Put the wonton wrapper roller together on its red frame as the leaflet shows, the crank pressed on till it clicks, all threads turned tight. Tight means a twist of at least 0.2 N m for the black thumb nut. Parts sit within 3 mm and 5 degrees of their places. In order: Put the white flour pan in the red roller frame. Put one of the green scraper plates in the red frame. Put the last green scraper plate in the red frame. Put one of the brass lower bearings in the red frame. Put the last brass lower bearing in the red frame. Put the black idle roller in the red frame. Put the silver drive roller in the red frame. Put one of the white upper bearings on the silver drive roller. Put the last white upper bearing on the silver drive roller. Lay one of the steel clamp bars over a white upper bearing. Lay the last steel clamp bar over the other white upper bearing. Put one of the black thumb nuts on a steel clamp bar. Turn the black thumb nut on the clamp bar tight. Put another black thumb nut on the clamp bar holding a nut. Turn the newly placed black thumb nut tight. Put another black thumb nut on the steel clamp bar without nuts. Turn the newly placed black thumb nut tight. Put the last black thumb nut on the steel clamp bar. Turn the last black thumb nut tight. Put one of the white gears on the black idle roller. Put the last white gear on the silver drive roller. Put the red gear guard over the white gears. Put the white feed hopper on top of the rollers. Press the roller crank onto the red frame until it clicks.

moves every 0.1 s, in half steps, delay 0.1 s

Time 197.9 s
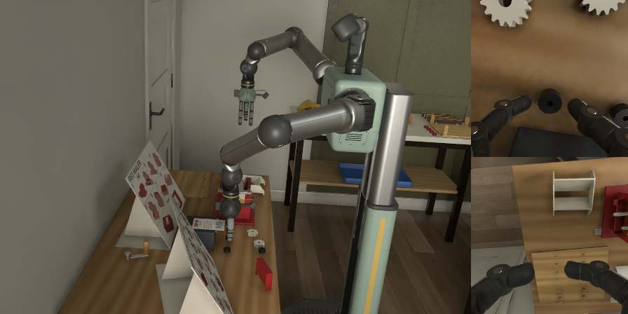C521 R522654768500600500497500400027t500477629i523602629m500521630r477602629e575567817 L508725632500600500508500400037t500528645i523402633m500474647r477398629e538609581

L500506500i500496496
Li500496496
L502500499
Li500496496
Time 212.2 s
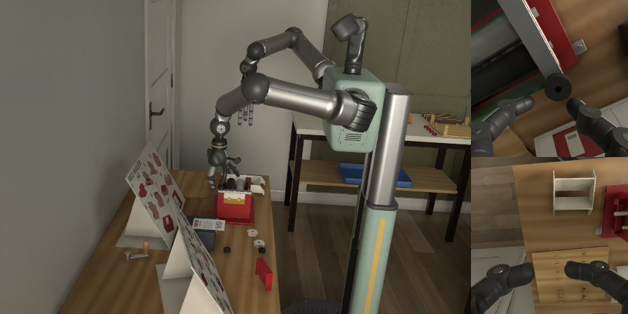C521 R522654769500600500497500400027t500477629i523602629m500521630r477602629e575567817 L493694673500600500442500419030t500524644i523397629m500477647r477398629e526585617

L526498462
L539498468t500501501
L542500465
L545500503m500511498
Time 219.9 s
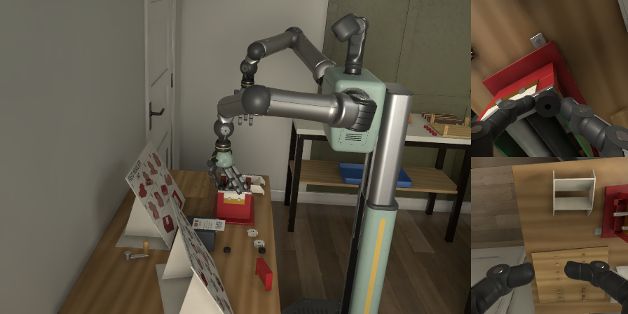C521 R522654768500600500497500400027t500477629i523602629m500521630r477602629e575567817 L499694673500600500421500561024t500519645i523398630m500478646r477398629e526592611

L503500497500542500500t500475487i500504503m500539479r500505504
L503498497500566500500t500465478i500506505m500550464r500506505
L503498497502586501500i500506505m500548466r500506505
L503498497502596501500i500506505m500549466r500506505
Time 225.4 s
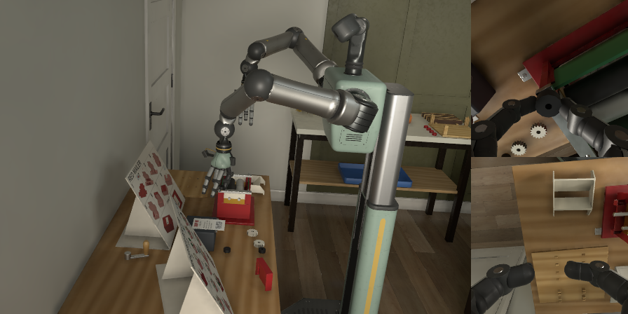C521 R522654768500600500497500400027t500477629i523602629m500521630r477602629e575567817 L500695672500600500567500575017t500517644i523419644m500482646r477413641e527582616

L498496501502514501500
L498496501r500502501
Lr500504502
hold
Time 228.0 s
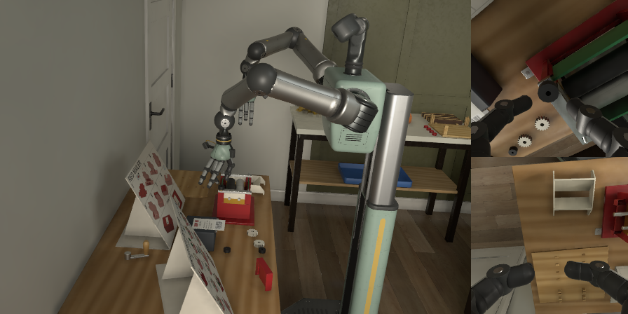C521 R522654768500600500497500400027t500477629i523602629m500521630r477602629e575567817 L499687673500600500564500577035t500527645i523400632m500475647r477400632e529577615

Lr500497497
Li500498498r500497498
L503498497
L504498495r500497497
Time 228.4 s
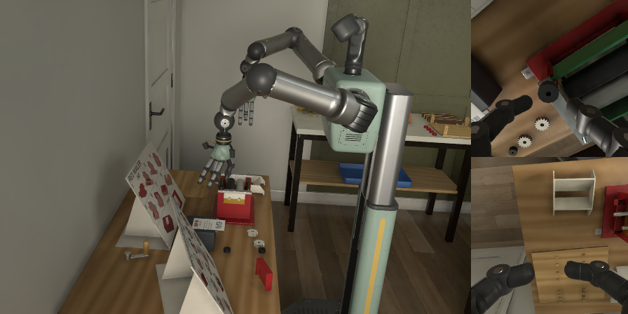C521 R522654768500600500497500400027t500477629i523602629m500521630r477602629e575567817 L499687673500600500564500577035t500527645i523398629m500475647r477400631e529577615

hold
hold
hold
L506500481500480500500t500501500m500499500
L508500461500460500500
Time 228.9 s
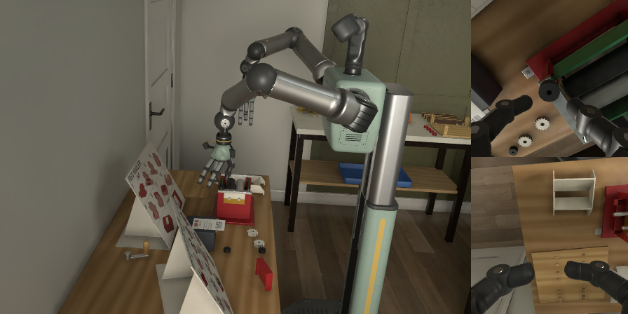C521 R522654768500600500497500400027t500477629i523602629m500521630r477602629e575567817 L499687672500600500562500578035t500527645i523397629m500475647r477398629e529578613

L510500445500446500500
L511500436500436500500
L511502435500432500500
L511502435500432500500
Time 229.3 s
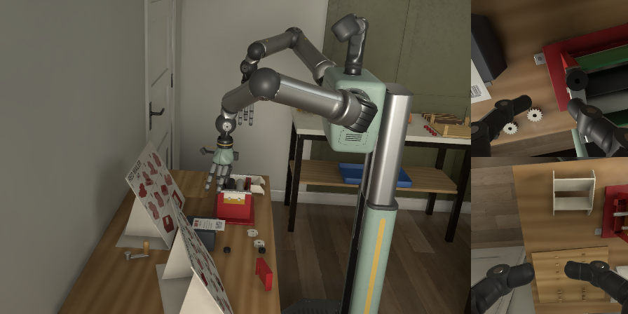C521 R522654768500600500497500400027t500477629i523602629m500521630r477602629e575567817 L501687660500600501523499597036t500528645i523397629m500474647r477398629e532580600

L511500435498432499500e520510448
L513500435498432499500e523506451
L513502437500432500500
L511502436500434500500
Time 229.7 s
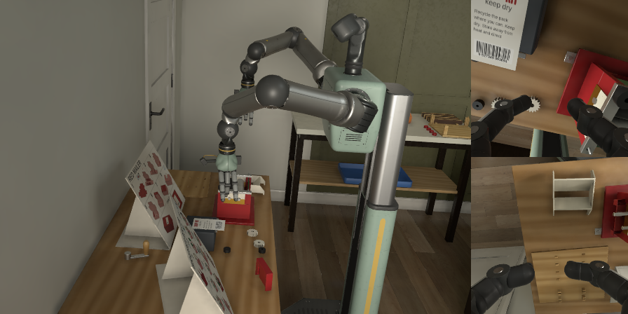C521 R522654768500600500497500400027t500477629i523602629m500521630r477602629e575568817 L503688646500600500472500596036t500528645i523397629m500474647r477398629e538583587

L511500435500432500500
L511500435498432499500
L511502435498432499500
L511502436500432500500e534510458
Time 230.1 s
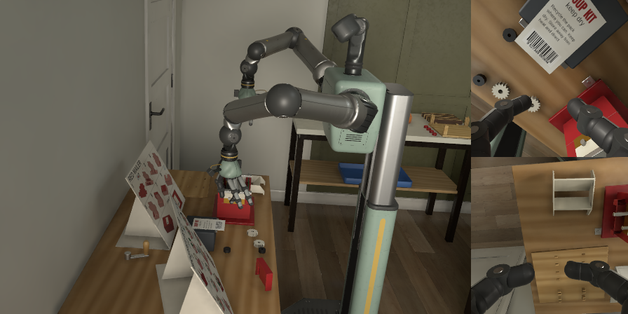C521 R522654768500600500497500400027t500477629i523602629m500521630r477602629e575567817 L506689630500600500423500564036t500528645i523397629m500474647r477398629e545586576

L511502435500430500500e536510459
L511504436500432500500e534514462
L510518440500432500500e528522469
L509532448498432499500e520526477
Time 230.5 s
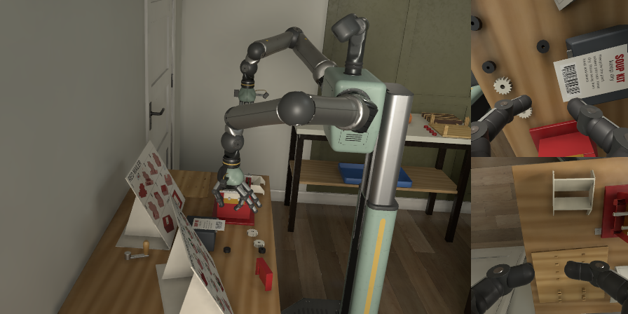C521 R522654768500600500497500400027t500477629i523602629m500521630r477602629e575567817 L507690618499600500403499524036t500528645i523397629m500474647r477398629e553589566

L507546462498430499500e508530486
L504556478500430500500e500534494
L502560492500434500500e491534502
L504564499500432500500e484538510
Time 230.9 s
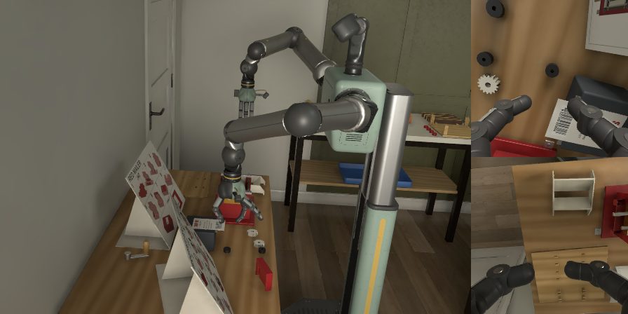C521 R522654768500600500497500400027t500477629i523602629m500521630r477602629e575567817 L508701610500600500404500471036t500528645i523397629m500474647r477398629e554596564

L501562502500432500500e484536510
L502560501500438500500e487536509
L502554499500454500500e487532509
L502544501499472502500
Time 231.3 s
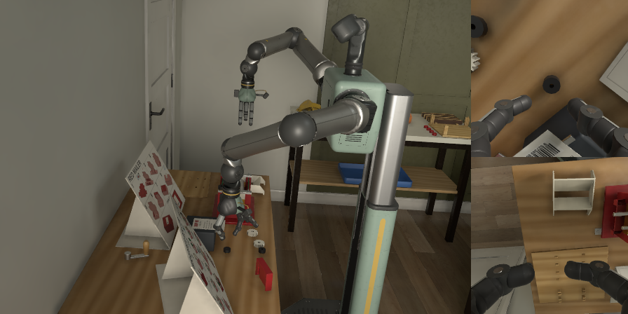C521 R522654768500600500497500400027t500477629i523602629m500521630r477602629e575568817 L508715610500600500428500430036t500528645i523397629m500474647r477398629e552604566

L501526502499486502500
hold
hold
hold
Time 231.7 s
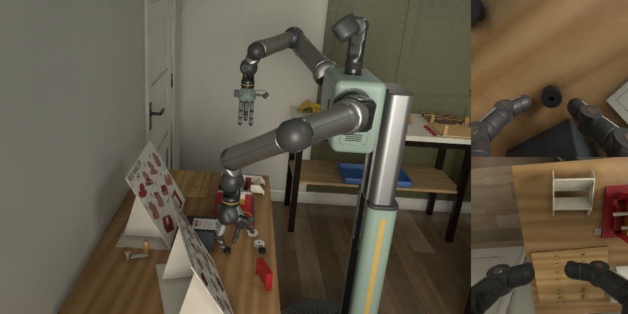C521 R522654768500600500497500400027t500477629i523602629m500521630r477602629e575567817 L508720610500600500436500424036t500528645i523397629m500474647r477398629e551606567

hold
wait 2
L499498502
hold
hold
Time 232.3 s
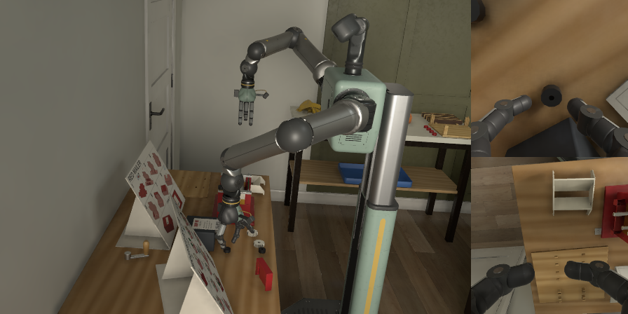C521 R522654768500600500497500400027t500477629i523602629m500521630r477602629e575567817 L508720611500600500435500424036t500528645i523397629m500474647r477398629e551606567

hold
L502500499
L500504500
L498508499
L498510499
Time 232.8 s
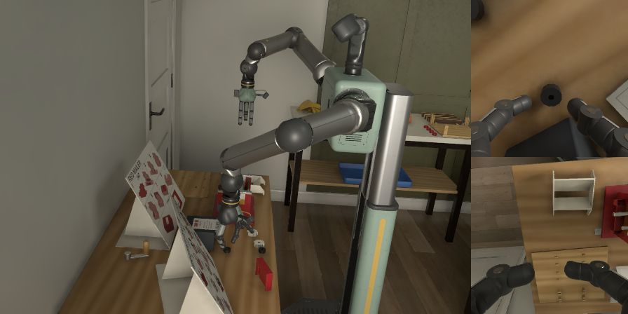C521 R522654768500600500497500400027t500477629i523602629m500521630r477602629e575567817 L508721611500600500435500424036t500528645i523397629m500474647r477398629e550607567

L500510500
L502510501
L502510499
L502510499
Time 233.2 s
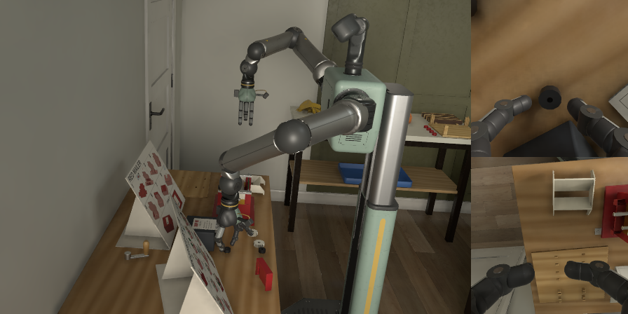C521 R522654768500600500497500400027t500477629i523602629m500521630r477602629e575567817 L507723611500600500435500424036t500528645i523397629m500474647r477398629e550608568

L502510501
L501510502
L502508501
L502504499
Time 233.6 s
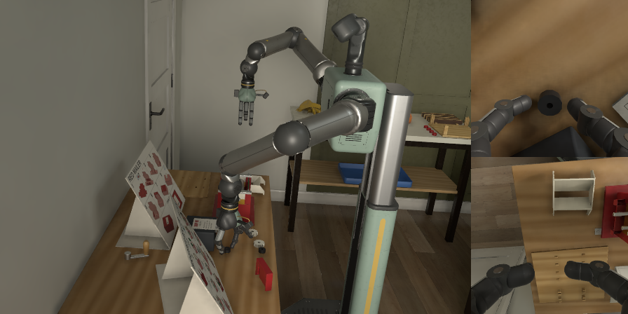C521 R522654768500600500497500400027t500477629i523602629m500521630r477602629e575567817 L507726611500600500435500424036t500528645i523397629m500474647r477398629e549609568

hold
hold
hold
L500498500t500497500m500504500
Lt500493500m500507500
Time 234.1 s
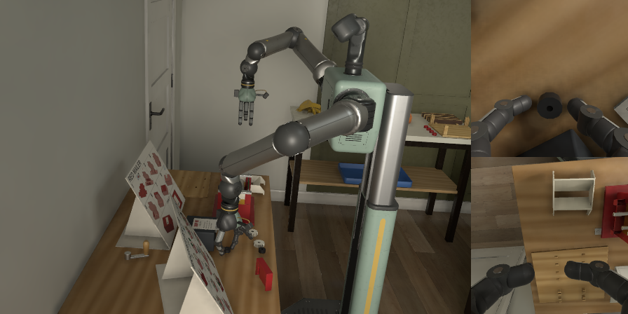C521 R522654768500600500497500400027t500477629i523602629m500521630r477602629e575567817 L507726610500600500435500424036t500527645i523397629m500474647r477398629e549609568

Lt500490500m500510500
Lt500495500m500506500
Lt500495500m500506500
Lt500488496i500502502m500519492r500502502
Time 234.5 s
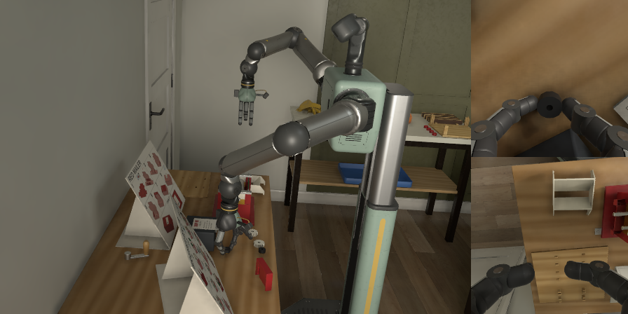C521 R522654768500600500497500400027t500477629i523602629m500521630r477602629e575567817 L507726610500600500435500424023t500521645i523397629m500481647r477398629e549609568

Lt500474488i500505504m500538478r500506505
Lt500465480i500506505m500549464
Lt500467481i500506505m500546467r500506505
Lt500467481i500506505m500547467r500506505
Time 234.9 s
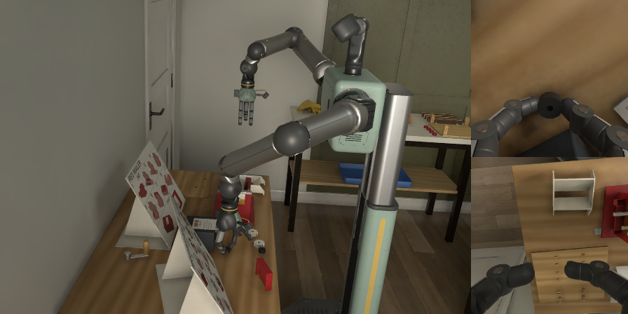C521 R522654768500600500497500400027t500477629i523602629m500521630r477602629e575567817 L507726610500600500435500424018t500519644i523403634m500483646r477403634e549609568

Lt500467481i500507505m500548465r500507505
Lt500466480i500507505m500550462r500507505
Lt500465480i500507504r500507504
L502484501t500465479i500507504r500507504
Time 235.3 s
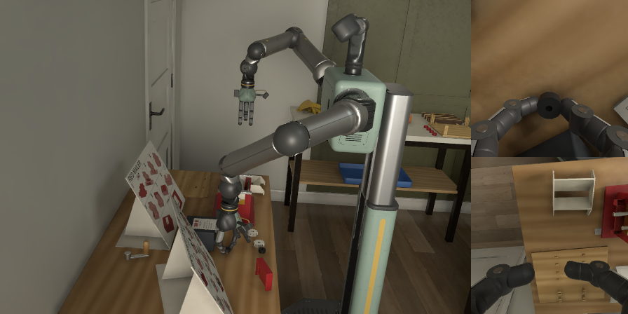C521 R522654768500600500497500400027t500477629i523602629m500521630r477602629e575567817 L507726610500600500435500424018t500518644i523411639m500483646r477411640e549609568

L502452501500498500500i500507504
L502422501500494500500i500507504r500506503
Re495500496 L502402501501488498500e517452486
L502392501501484498500i500504502m500551461r500504502e516450488
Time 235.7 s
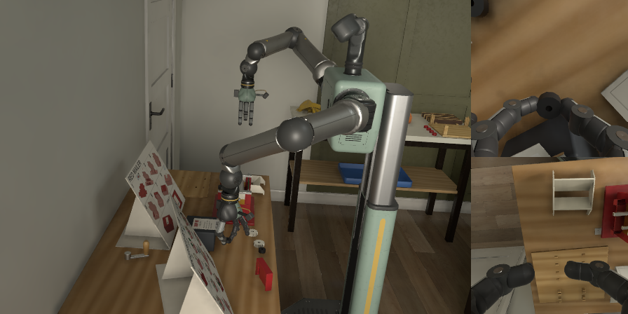C521 R522654768500600500497500400027t500477629i523602629m500521630r477602629e575567817 L507708611500600500440500420018t500518644i523419644m500483646r477419644e552602565

L502388501500484500500r500504502e518452489
L502392499498484499500
L500390500500482500500e513448500
L503392505501484498500i500502501e511438505
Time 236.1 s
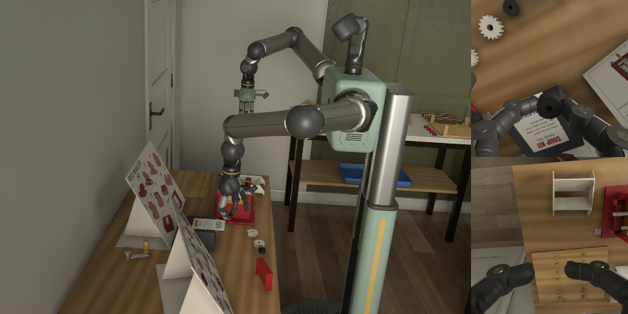C521 R522654768500600500497500400027t500477629i523602629m500521630r477602629e575567817 L507684611499600501451500413018t500518644i523421645m500483646r477422645e557592562

L506392514499484498500e507430512
L514410538499484498500e494430527
L525444570500482500500e480442540
L530474593500484500500e465462548
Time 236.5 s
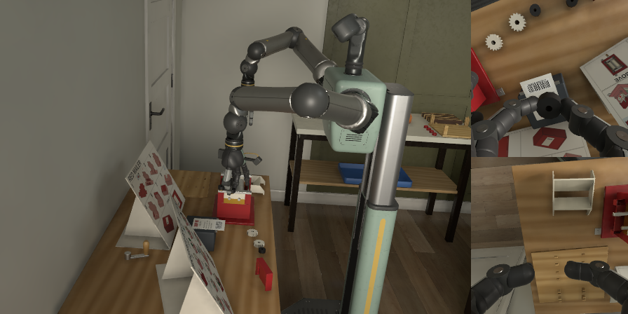C521 R522654768500600500497500400027t500477629i523602629m500521630r477602629e575567817 L511668622499600500463500407018t500518644i523422645m500483646r477422645e557577567

L534490602501484498500e455476553
L533498604501484498500e449484558
L534500602500484500500e449488564
L535498605500482500500e449488570
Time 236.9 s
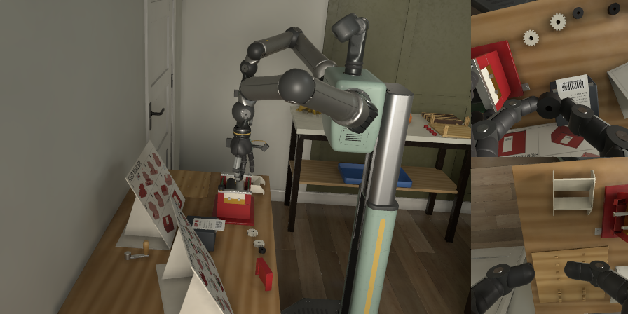C521 R522654768500600500497500400027t500477629i523602629m500521630r477602629e575567817 L517668642500600500472500404018t500518644i523422645m500483646r477422645e547573579

L535498605500482500500e450490577
L536500603502484501500e453494580
L534508602502484499500e456500585
L526528581501482498500
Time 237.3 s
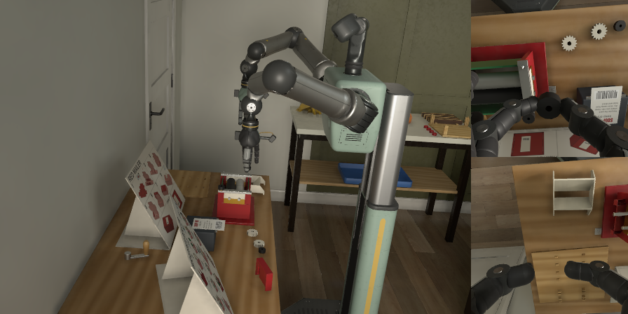C521 R522654768500600500497500400027t500477629i523602629m500521630r477602629e575567817 L524668665500600500485500401018t500518644i523422645m500483646r477422645e537571597

L517564547500482500500
L507584517502486501500
L504578499502490501500
L504550495502494501500
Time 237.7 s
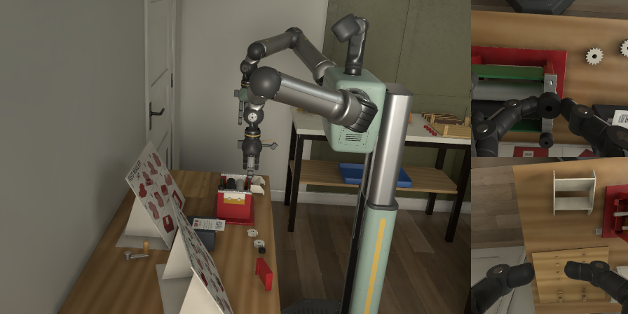C521 R522654768500600500497500400027t500477629i523602629m500521630r477602629e575567817 L526684672501600500496500400018t500518644i523422645m500483646r477422645e530581606

L503522497e495512503
L502504499
hold
hold
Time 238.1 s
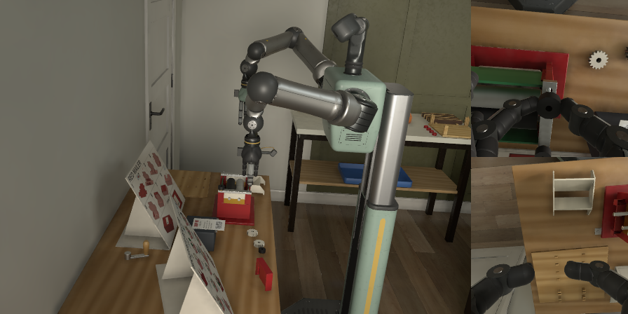C521 R522654768500600500497500400027t500477629i523602629m500521630r477602629e575567817 L526687672500600500497500400018t500518644i523422645m500483646r477422645e529582606

L498512499
L496522499
L499524498
L502520499
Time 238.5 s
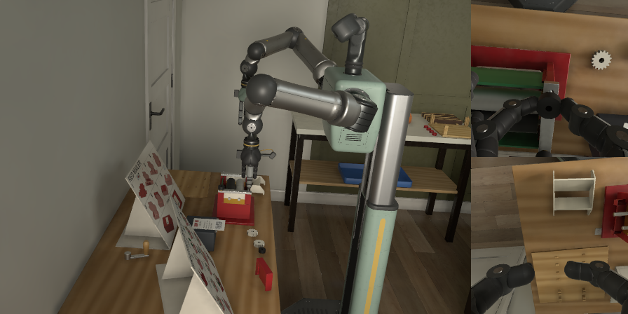C521 R522654768500600500497500400027t500477629i523602629m500521630r477602629e575567817 L525691672500600500497500400018t500518644i523422645m500483646r477422645e528585607

L504514499
L502510499
hold
hold
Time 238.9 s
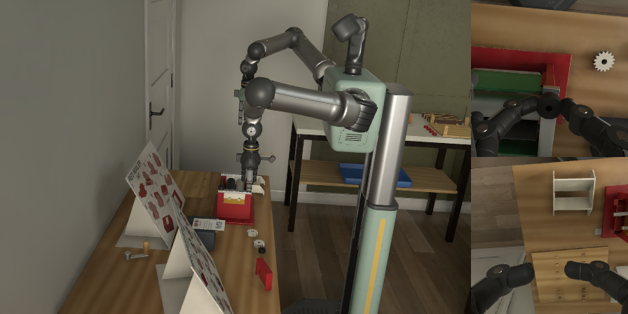C521 R522654768500600500497500400027t500477629i523602629m500521630r477602629e575567817 L525694672500600500497500400018t500518644i523422645m500483646r477422645e528587607

hold
L504498499501520502500
L504500499501540502500
L504500499500550500500e500488513
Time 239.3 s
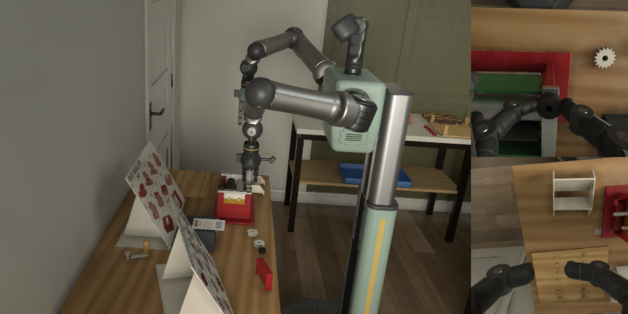C521 R522654768500600500497500400027t500477629i523602629m500521630r477602629e575567817 L525694672499600501483501401018t500518644i523422645m500483646r477422645e528587607

L504498499500554500500
L502498499500556500500
L502500499500552500500
L504500499500534500500
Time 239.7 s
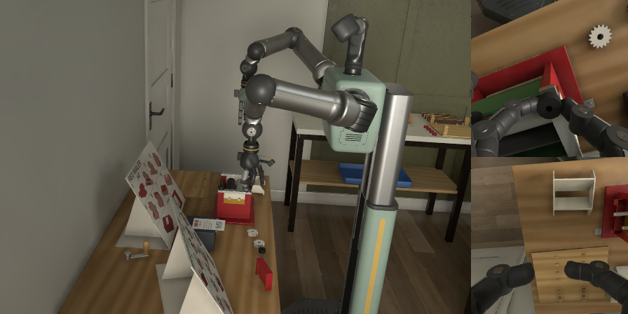C521 R522654768500600500497500400027t500477629i523602629m500521630r477602629e575567817 L525694672500600501446501416018t500518644i523422645m500483646r477422645e528584608

hold
hold
L502498499t500473487m500542474
L504496499t500490497m500516494
L510496495t500501500m500501500
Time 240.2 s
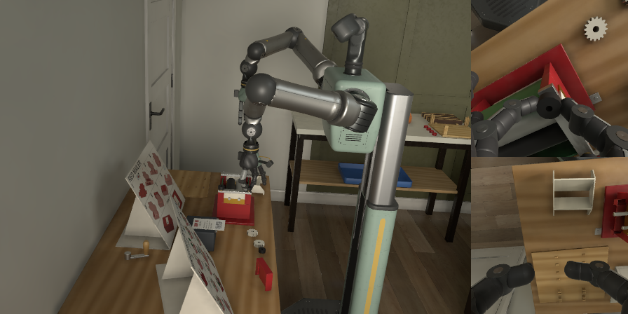C521 R522654768500600500497500400027t500477629i523602629m500521630r477602629e575567817 L525693672500600501441501419019t500519644i523422645m500483646r477422645e528584608

L519496491m500499500
L535498500t500500499
L540498514t500499499m500499500
L512498522t500500499m500497500
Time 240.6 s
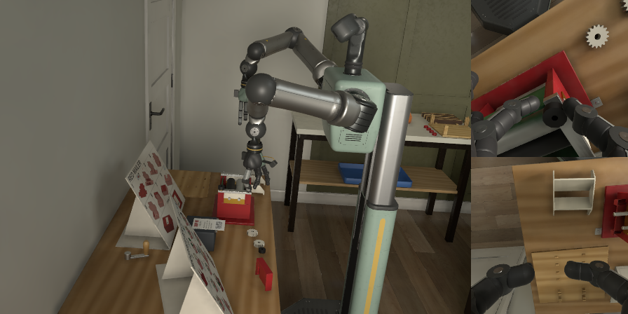C521 R522654768500600500497500400027t500477629i523602629m500521630r477602629e575567817 L531693672500600501441501419025t500524645i523422645m500482646r477422645e528584609

L476498524t500499499m500496500
L460498534e495494532
L459498540t500494498e494496534
L458498502t500489497
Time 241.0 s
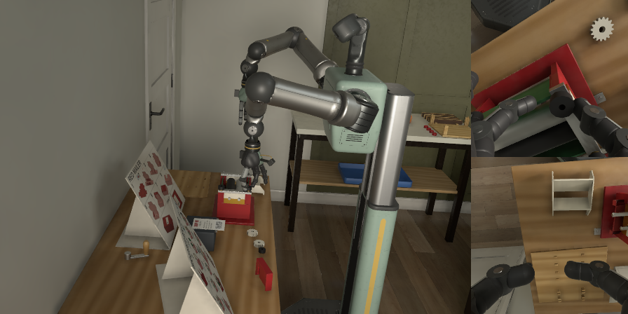C521 R522654767500600500497500400027t500477629i523602629m500521630r477602629e575567817 L524693677500600501442501419034t500530645i523422645m500478646r477422645e527583614

L459498454t500490497
L491498447t500497500i500489494m500499500r500489494
L527498460t500501501i500483490r500486492
L539500468i500482489m500499500r500486492
